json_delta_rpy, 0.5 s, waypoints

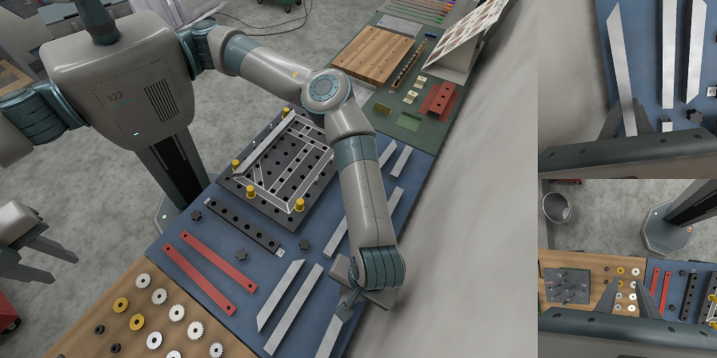R 427 -316 256, 0 1 -100, -24 97 1, 38. L 808 159 52, 6 3 -100, -93 -35 -7, 25. Base. Camera 771 -50 755, -44 30 -85, 60 80 -2

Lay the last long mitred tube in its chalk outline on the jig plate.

{"right": {"position": {"x": -1.1, "y": 0.0, "z": 0.5}, "rotation": {"roll": 0.0, "pitch": -0.1, "yaw": 0.0}}, "left": {"position": {"x": -58.4, "y": 33.1, "z": 101.9}, "rotation": {"roll": 0.8, "pitch": 1.7, "yaw": -30.5}, "grip": 0.10}, "base": {"forward": -0.1, "left": 0.0, "turn_left": 0.0}}
